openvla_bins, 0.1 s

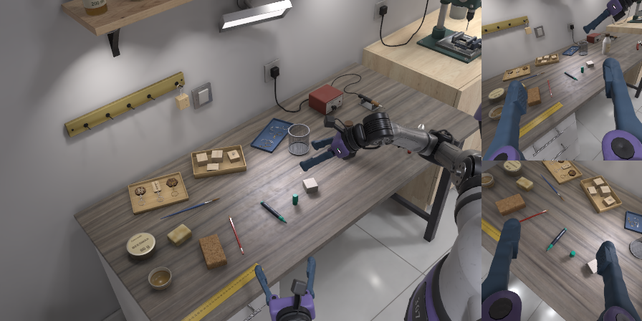R 199 -15 1347, -74 32 60, 39 -53 76, 100. L 97 234 1030, -5 -60 80, 98 -17 -7, 100. Camera 1162, -7 -75 -66

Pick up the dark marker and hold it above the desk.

121 141 139 125 142 128 153 128 128 128 128 128 128 255
